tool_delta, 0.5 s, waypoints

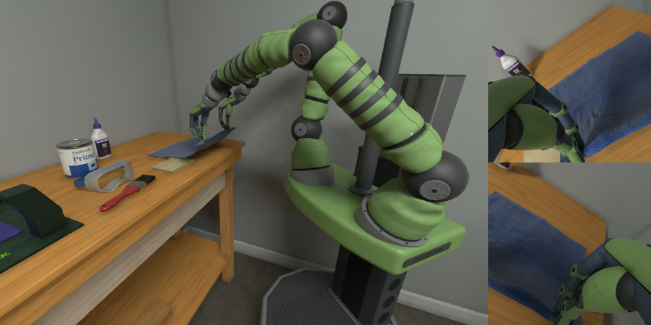R -77 260 1116, 0 100 0, -90 0 43, 2, tips 15 30 146, 23 46 144, 7 46 143. L -168 259 921, 0 100 0, 90 0 -43, 0, tips 15 -31 146, 23 -47 144, 6 -46 144. Camera 1324, 0 37 93, 100 -1 0

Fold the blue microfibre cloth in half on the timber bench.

R500501492500500500498t501513499i498492497m500496498 L500500493500500500499t501486499i498508497m500504498
